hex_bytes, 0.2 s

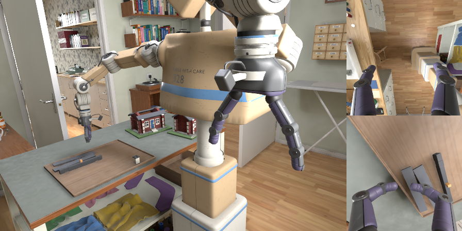R -484 501 1205, 1 100 -7, 21 -7 -98, 24, tips 0 -21 130, 0 19 130. L 120 176 364, 0 100 0, -71 0 70, 126, tips 0 75 146, 0 -74 147. Base. Camera 575, -2 30 95, 100 5 0

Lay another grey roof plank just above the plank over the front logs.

7298B48FE85A82656BBF4800800800800800800805800802800800800000800800800800800800800800800
